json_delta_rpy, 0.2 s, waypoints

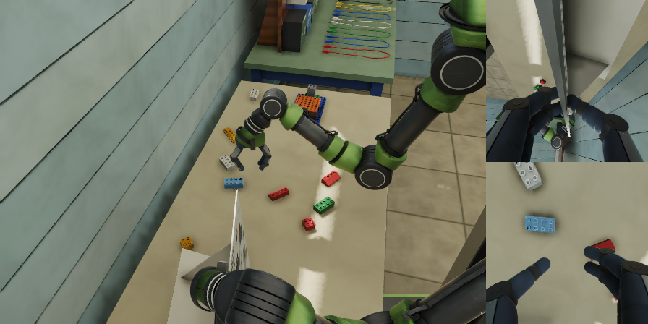R 554 -349 861, 0 0 -100, -98 -19 0, 45, tips 0 -31 145, 12 31 146, -12 31 146. L 588 191 1068, -6 -57 -82, 99 -15 3, 0, tips 0 6 144, 12 -10 146, -12 -7 146. Base. Camera 531 580 1724, 4 -74 -67, -100 -1 -4

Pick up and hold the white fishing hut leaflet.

{"right": {"position": {"x": -1.1, "y": -0.1, "z": -0.3}, "thumb": {"thumb_x": 0.0, "thumb_y": 0.6, "thumb_z": -0.5}, "index": {"index_x": 0.0, "index_y": -0.6, "index_z": -0.1}, "middle": {"middle_x": 0.0, "middle_y": -0.4, "middle_z": -0.1}}, "left": {"position": {"x": 1.0, "y": 1.7, "z": 0.3}, "rotation": {"roll": 0.3, "pitch": 0.4, "yaw": 0.2}, "thumb": {"thumb_x": 0.0, "thumb_y": -17.3, "thumb_z": -9.2}, "index": {"index_x": 0.0, "index_y": 15.1, "index_z": -7.2}, "middle": {"middle_x": 0.0, "middle_y": 15.9, "middle_z": -7.6}}, "base": {"forward": 0.0, "left": -0.2, "turn_left": 0.0}}
